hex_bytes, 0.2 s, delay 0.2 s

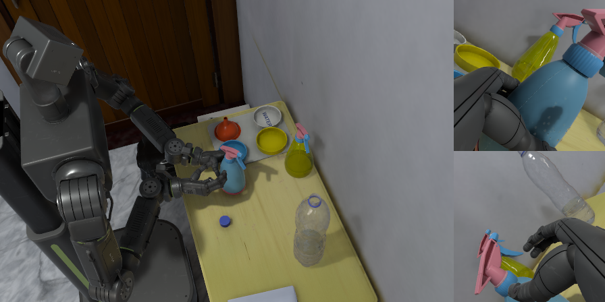R -131 1211 805, 69 2 72, 72 -3 -69, 44, tips 12 11 105, 20 67 105, 5 68 106, -8 34 56, -18 33 50. L -90 1306 853, 62 26 -74, -77 1 -64, 71, tips 13 4 104, 17 -82 106, 4 -77 106, -10 -80 103, -23 -78 91. Base. Camera 2083, -7 81 58, 100 8 0

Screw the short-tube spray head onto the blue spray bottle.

76AA247C780482680774480080080080080080080080080080080080080080080089179574F8577FE7E34DF800800800800800800800800800800800800800800800800800800
